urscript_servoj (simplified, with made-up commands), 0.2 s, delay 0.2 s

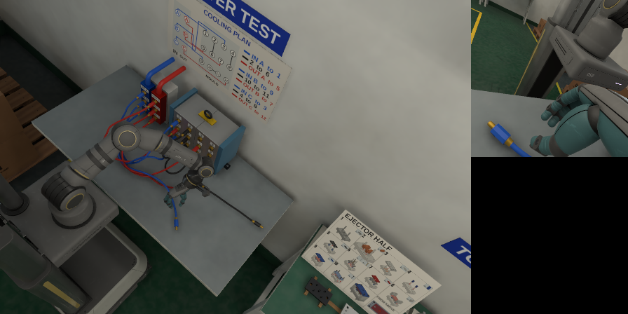R joints 1 63 -50 80 24 95 168, 337 -241 93, -20 -19 -96, -79 61 4, 24, tips 13 21 105, 18 57 105, 3 58 105. Torso joints 576. Base. Camera -93 -570 1392, 50 19 -84, 61 -77 19
servoj([0.0116, 1.0962, -0.8692, 1.3944, 0.4274, 1.6505, 2.9389])
rq_move(179)
set_thumb([0.013, 0.021, 0.105])
set_index([0.018, 0.057, 0.105])
set_middle([0.003, 0.058, 0.105])
set_torso([0.576])
set_base([0.000, 0.000, 0.0000])

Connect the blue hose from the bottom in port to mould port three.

servoj([0.1156, 1.1989, -0.8295, 1.3004, 0.4994, 1.6740, 2.9921])
rq_move(178)
set_index([0.017, 0.058, 0.105])
set_base([0.000, 0.000, -0.0001])
